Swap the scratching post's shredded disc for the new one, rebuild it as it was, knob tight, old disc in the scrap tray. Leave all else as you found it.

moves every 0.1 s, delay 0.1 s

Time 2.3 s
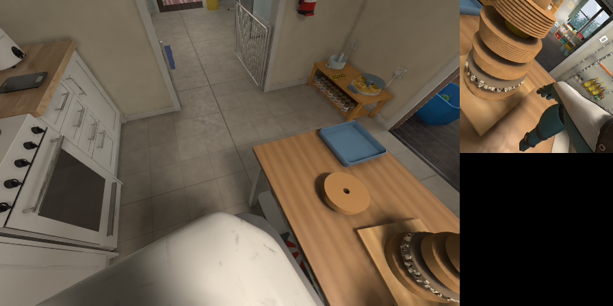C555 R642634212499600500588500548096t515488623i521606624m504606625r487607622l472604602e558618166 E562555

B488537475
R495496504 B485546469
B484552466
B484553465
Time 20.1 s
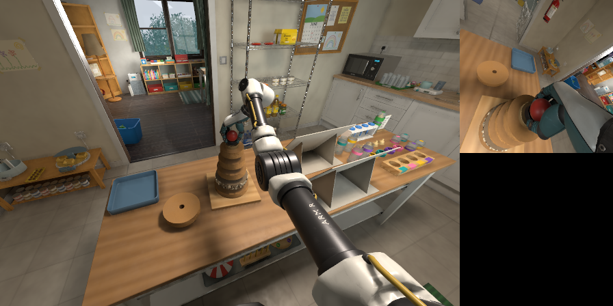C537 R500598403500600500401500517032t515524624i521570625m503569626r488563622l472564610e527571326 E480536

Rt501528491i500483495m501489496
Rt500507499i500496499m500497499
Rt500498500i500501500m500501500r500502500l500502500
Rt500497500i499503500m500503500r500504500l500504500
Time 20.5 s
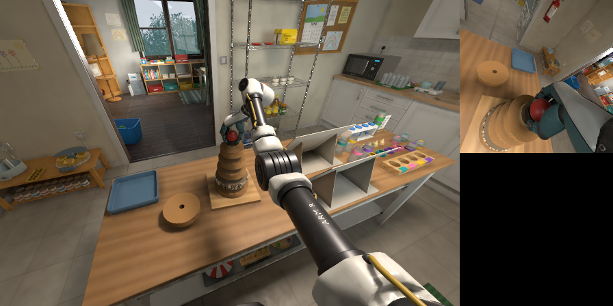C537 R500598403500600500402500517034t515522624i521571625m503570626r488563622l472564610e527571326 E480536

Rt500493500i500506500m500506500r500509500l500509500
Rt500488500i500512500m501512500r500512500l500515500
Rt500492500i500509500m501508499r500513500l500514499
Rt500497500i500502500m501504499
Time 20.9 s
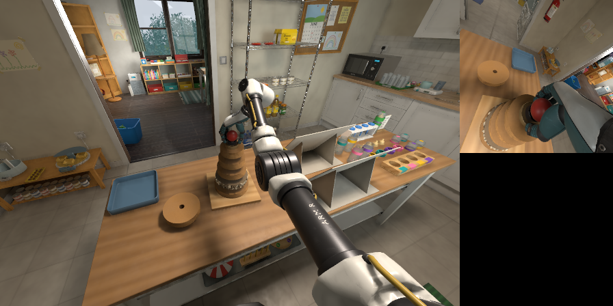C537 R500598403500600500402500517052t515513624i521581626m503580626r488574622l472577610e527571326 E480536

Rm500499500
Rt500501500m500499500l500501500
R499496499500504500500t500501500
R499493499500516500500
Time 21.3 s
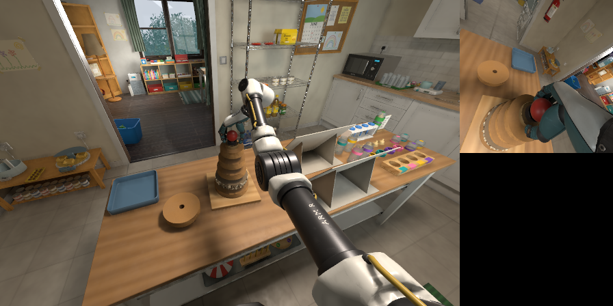C537 R500598403500600500402500518053t515512624i521581626m504580625r488580622l472583609e527571326 E480536

R499491499500528500500
R499489498500536500500
R499487498501540500500
R499487498501542500500
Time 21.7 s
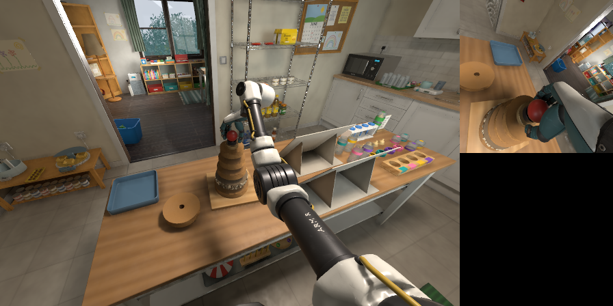C537 R500595403500600500414500551053t515513624i521580626m504580625r488580622l472583609e527580324 E480536

R499488499500544500500
R499487500500544500500
R499487500500542500500
R498491503500530500500
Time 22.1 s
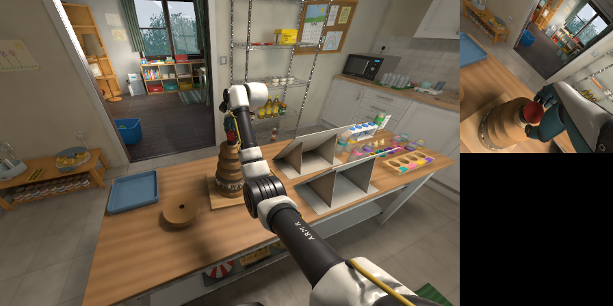C537 R500591404500600500455500590053t515513624i521580626m504580625r488580622l472583609e520588320 E480536

R498496507
R505500513500504499500
R513500517
R512499523t499504500
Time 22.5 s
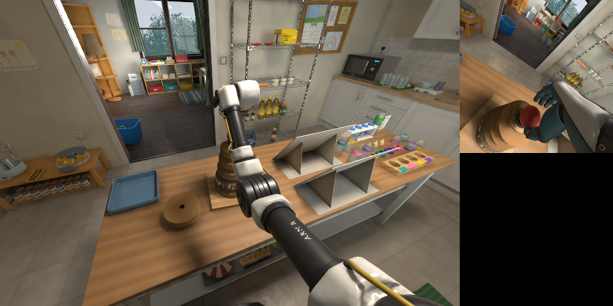C537 R501589407500600500474500597057t516508624i521580626m504580625r488580622l472583609e516586319 E480536

R502499527t499507500
R486499523t500509500
R474499514t503509501
R469498499t505508501
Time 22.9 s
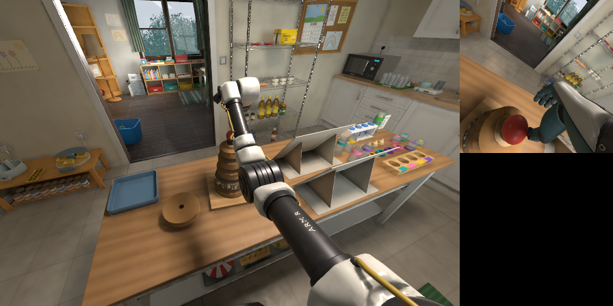C537 R501589416500600500474501597054t509511624i521580626m504580625r488580622l472583609e516577323 E480536

R470498485t510505501
R481499474t512498501
R495500468t510491501
R513500473t505488501
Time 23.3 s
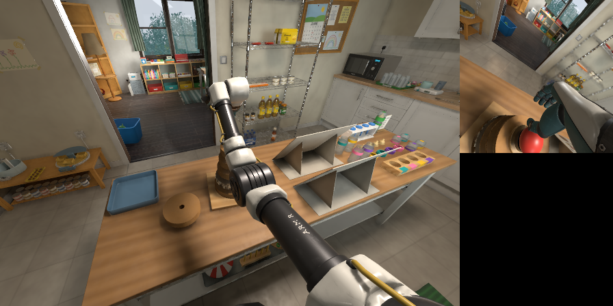C537 R493589412500600500474500597040t518525624i521580626m504580625r488580622l472583609e512577320 E480536

R524500482t500487501
R529499497t496488500
R527500510t493492500
R515500522t492498500
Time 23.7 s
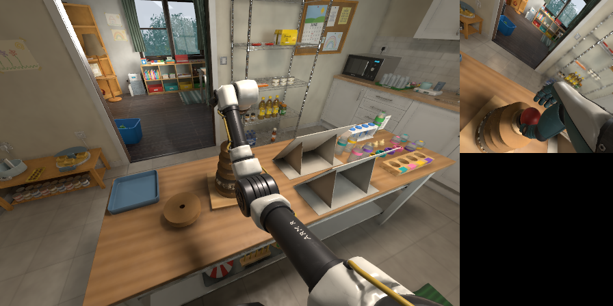C537 R501589408500600500475500597058t524508624i521580626m504580625r488580622l472583609e515586320 E480536

R502500527t491504500
R486499523t493509500
R475499514t497512500
R469498499t502512500
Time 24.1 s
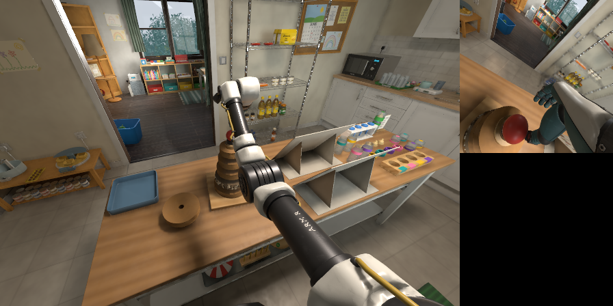C537 R501589416500600500474501597060t508505623i521580626m504580625r488580622l472583609e516577323 E480536

R470498486t508510501
R480499474t513503502
R493499467t514493503
R511500470t510487502
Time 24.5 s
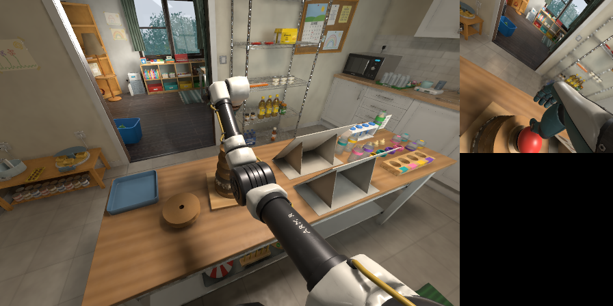C537 R493588412500600501474499597037t514529623i521580626m504580625r488580622l472583609e512577320 E480536

R524501480t503482502
R530500497t498485501
R528500511t494489500
R516500522t493496500
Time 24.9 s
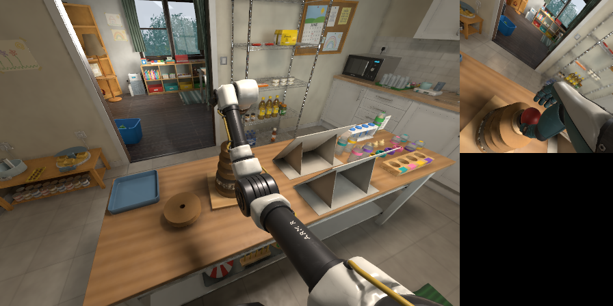C537 R501589408500600500475500597058t524508625i521580626m504580625r488580622l472583609e515585320 E480536

R503500527t492502500
R486499523t493508500
R474499514t497512500
R469498499t502513500
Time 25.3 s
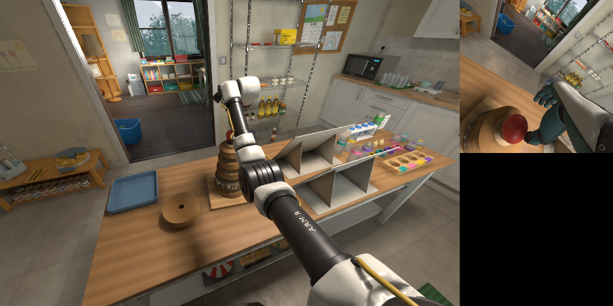C537 R501589416500600499474501597063t508503623i521580626m504580625r488580622l472583609e516577323 E480536

R470499486t509512501
R480499474t514505502
R490499467t515495502
R497496468t512486503
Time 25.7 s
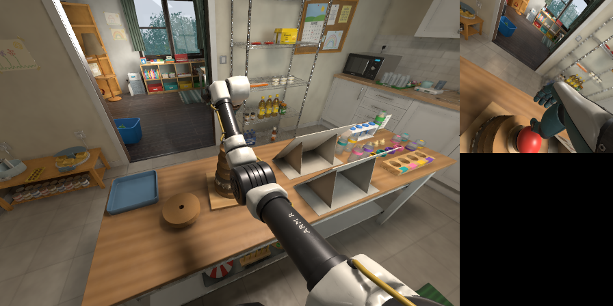C537 R493588412500600501474499596036t513530622i521580626m504580625r488580622l472583609e512577320 E480536

R497492475t505481502
R509493484t500487501
R525501490t496496500
R527506495t494500500
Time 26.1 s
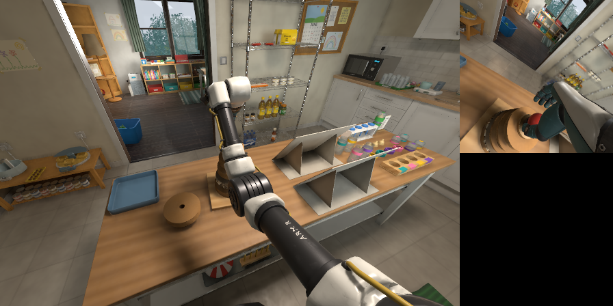C537 R495586405500600501474499597054t521511625i521580626m504580625r488580622l472583609e511584319 E480536

R514504497t495502500
hold
R498498497
hold
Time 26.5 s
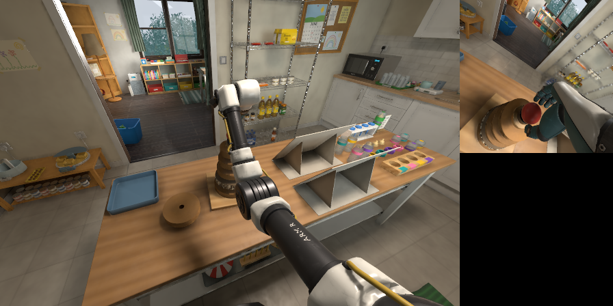C537 R500588404500600500474500597053t515513625i521580626m504580625r488580622l472583609e515587318 E480536

hold
hold
R500498499
hold
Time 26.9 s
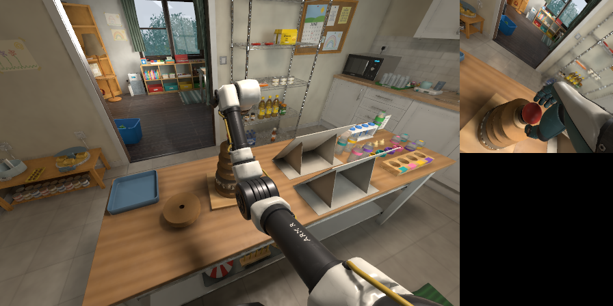C537 R501588404500600500474500597052t515513625i521580626m504580625r488580622l472583609e515587318 E480536

hold
R498498499
hold
hold
hold
